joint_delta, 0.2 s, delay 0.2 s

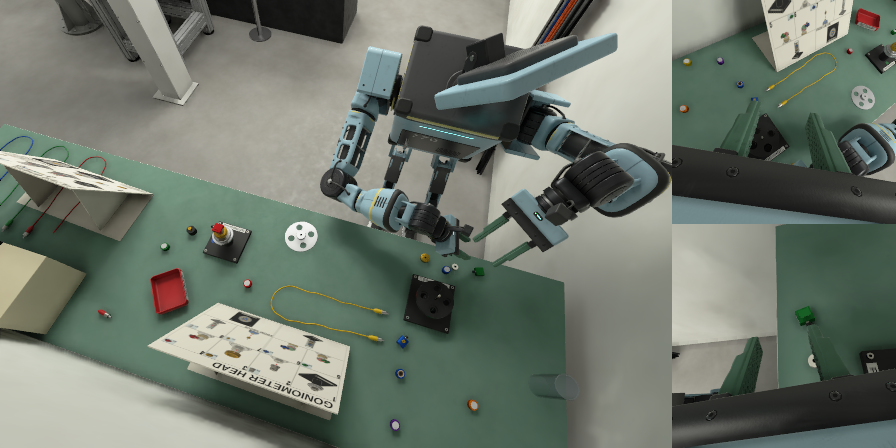R joints 91 10 -61 97 -99 66 -22, 459 148 97, -8 78 -62, 99 10 0, 49. L joints 150 32 -83 81 -75 71 10, 605 88 405, 49 -50 -71, -71 -70 -1, 48. Torso joints 369. Base. Camera 915 -157 986, -42 -10 -90, -28 96 3

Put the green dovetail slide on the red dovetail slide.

R537363470262554525320500 L500499500500500500501500 B500500500
